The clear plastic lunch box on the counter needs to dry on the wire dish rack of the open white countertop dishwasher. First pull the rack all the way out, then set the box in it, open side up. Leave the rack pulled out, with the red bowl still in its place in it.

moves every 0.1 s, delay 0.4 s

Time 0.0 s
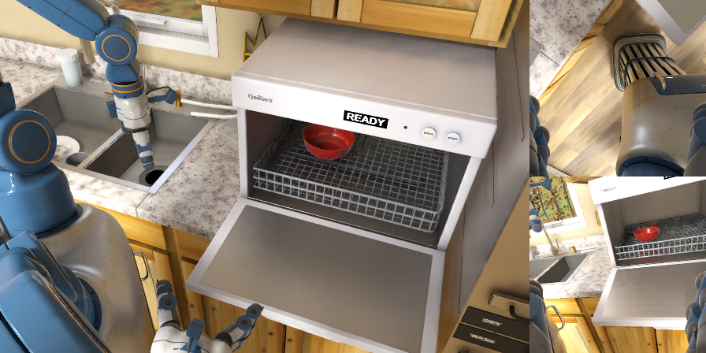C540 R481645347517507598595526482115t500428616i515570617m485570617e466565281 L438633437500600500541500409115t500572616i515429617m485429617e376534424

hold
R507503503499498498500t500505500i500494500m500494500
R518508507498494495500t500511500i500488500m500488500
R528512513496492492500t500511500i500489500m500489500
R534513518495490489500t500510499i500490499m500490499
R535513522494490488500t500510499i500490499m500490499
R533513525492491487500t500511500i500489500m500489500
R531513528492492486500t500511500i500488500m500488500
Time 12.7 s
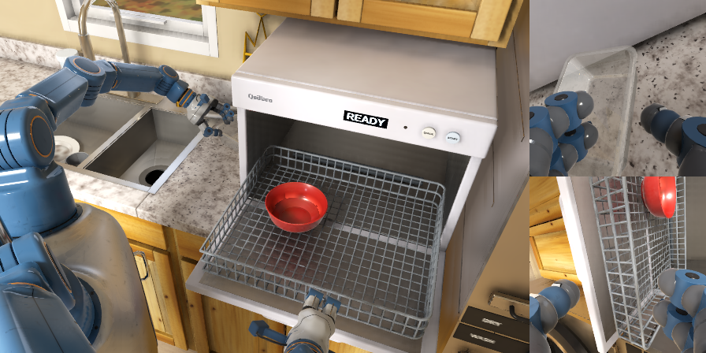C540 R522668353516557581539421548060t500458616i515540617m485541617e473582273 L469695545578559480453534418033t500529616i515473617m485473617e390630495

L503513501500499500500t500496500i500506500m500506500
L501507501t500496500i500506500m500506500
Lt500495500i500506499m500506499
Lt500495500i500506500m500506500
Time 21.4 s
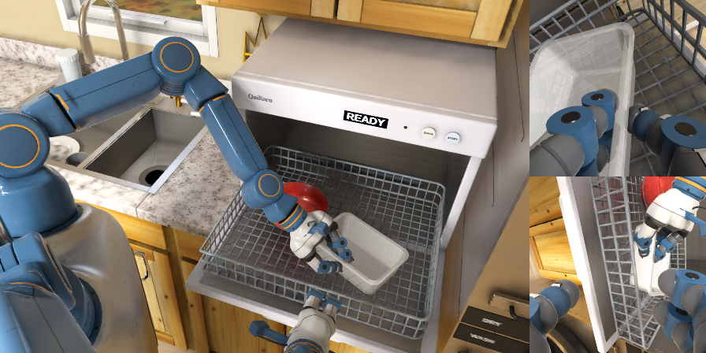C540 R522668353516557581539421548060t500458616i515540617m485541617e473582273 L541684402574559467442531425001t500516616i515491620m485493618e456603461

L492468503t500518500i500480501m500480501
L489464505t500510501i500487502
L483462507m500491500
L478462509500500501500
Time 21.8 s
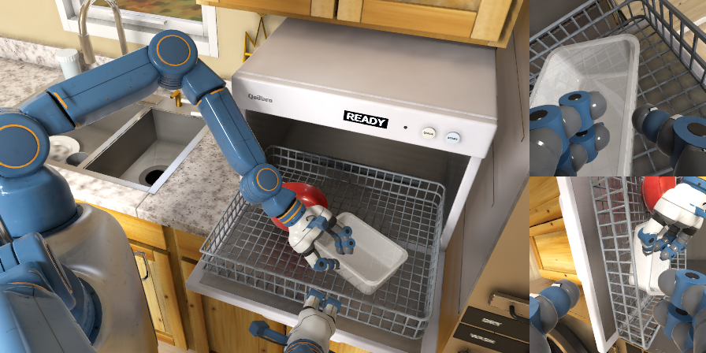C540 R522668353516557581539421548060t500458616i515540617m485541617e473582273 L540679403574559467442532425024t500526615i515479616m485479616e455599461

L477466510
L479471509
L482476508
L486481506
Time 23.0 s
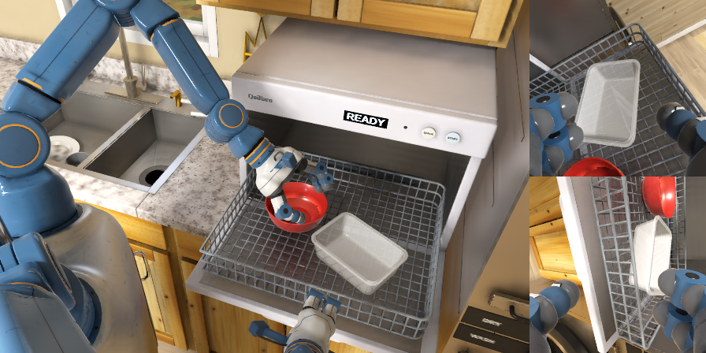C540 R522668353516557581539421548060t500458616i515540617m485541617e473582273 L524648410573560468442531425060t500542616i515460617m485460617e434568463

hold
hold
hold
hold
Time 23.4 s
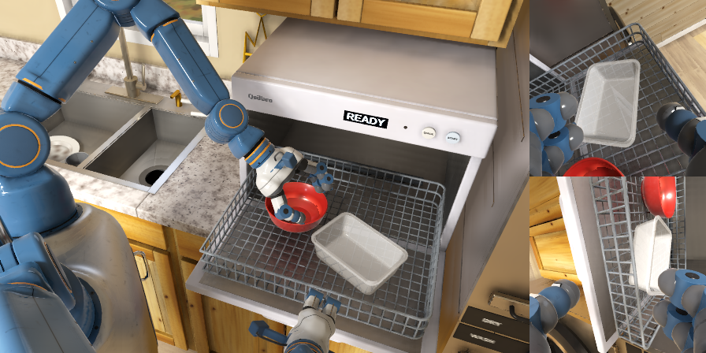C540 R522668353516557581539421548060t500458616i515540617m485541617e473582273 L524648410573560468442531425060t500542616i515460617m485460617e435568463

hold
hold
hold
hold
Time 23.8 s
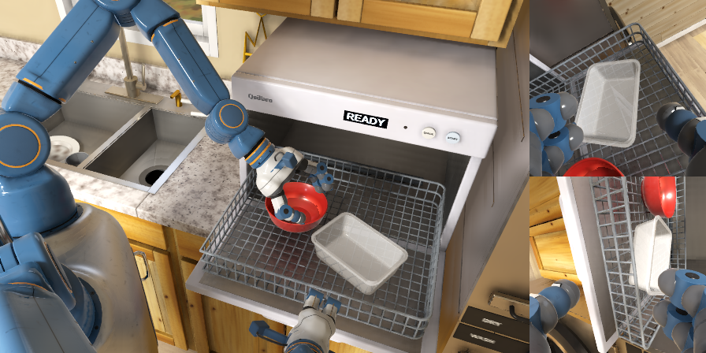C540 R522668353516557581539421548060t500458616i515540617m485541617e473582273 L524648410573560468442531425060t500542616i515460617m485460617e435568463

done
